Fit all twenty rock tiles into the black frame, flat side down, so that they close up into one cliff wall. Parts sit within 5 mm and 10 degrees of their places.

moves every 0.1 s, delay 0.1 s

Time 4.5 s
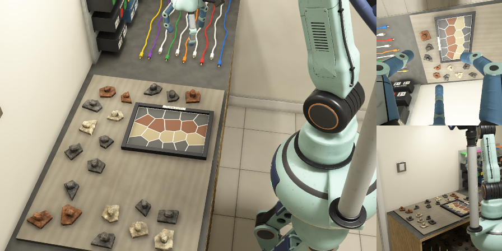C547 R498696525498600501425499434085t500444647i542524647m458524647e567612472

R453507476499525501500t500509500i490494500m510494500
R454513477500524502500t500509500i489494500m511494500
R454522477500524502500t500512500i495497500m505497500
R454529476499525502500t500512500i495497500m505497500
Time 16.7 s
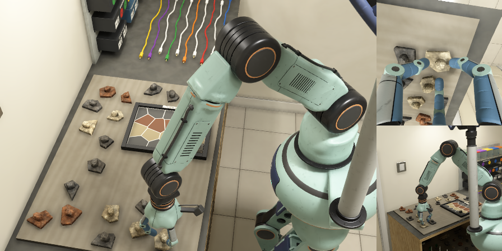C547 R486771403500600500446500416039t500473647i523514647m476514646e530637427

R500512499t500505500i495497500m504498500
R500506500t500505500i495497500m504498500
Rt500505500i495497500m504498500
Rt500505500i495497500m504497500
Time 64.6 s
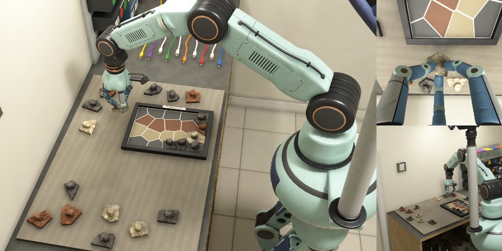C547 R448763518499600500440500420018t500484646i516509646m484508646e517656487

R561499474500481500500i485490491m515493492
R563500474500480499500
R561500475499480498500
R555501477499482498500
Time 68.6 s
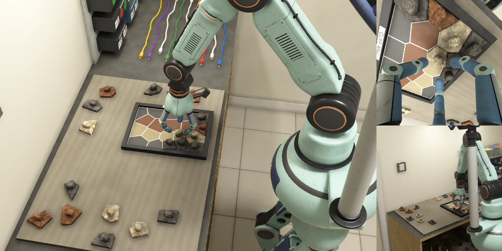C547 R494766496498600500486500401045t500469646i527515646m474515646e537629477

R485498452500520500500
R483500445500523499500
R482500442499524499500
R483500442499524500500
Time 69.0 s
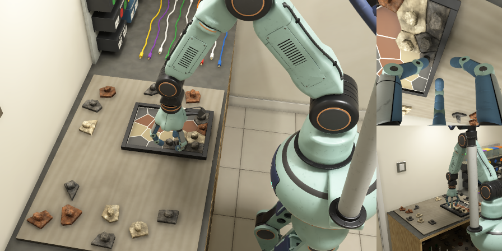C547 R488765476498600501459501409044t500470646i527515646m474515647e534629466

R482500442499525500500
R482500443499525500500
R482501441500525500500
R482500442500524500500
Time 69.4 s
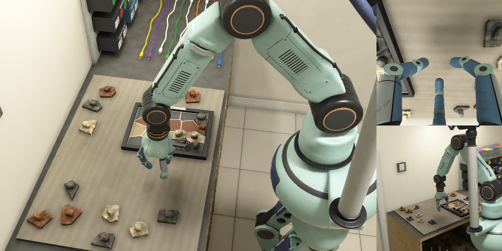C547 R480765451499600501429500429044t500470646i527515646m474515647e530631453

R482500442499524500500
R483500444499524500500
R484501447499523500500
R487502457499518500500
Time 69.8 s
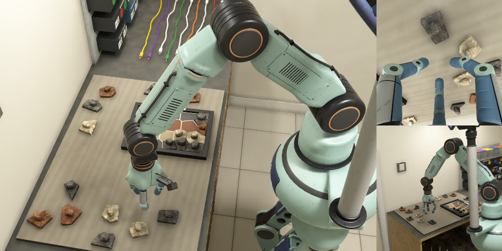C547 R472765426500600502409501459044t500470646i527515646m474515647e527636440

R491503472499512501500
R495507485500507501500
R498510495500503500500
R499509499
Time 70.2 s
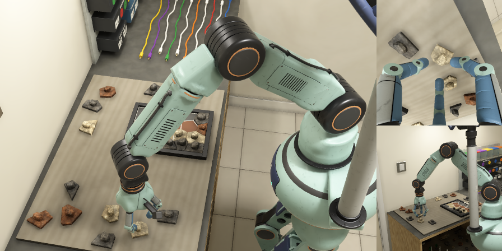C547 R468767412500600502402501478044t500470646i527515646m474515647e524641433

R500506500
hold
hold
hold
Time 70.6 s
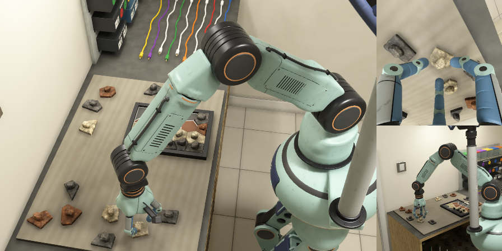C547 R468770412500600501402501479044t500470646i527515646m474515647e523643433

R499504500499500501500t500504500i496498500m504497500
R499509499
R499513499499499501500t500504500m505497500
R500515499t500504500i496498500m505497500
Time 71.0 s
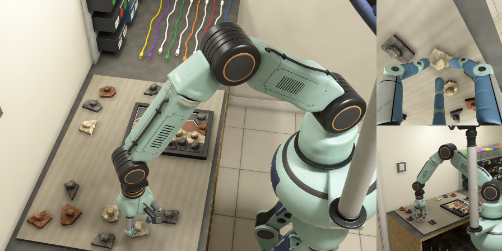C547 R468771412500600500402500479039t500473646i524514646m476514647e522644432

R500512500499500500500t500504500i496498500m505497500
R500506500t500504501m505497500
Rt500504500i496498500m505497499
Rt500505500i496498500m505497500
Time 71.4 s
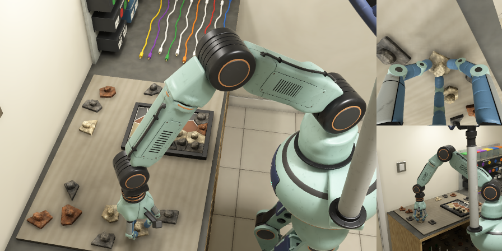C547 R467776411499600499402499478029t500477646i520512646m482510647e520647432

Rt500506500m505497500
Rt500505500i496498500
Rt500503500i501500500m500500499
Rt500504497i494496497m507496496
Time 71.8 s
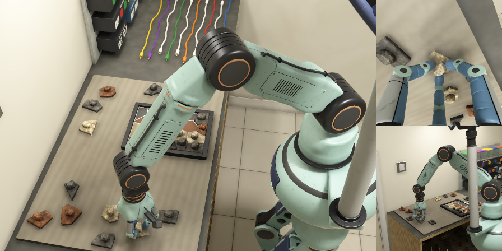C547 R468776411499600499402499478020t500482647i518510647m485508647e520647432

Rt500509495i488493493m513493492
Rt500512494i483490491m518490490
Rt500512494m516490491
Ri485492492
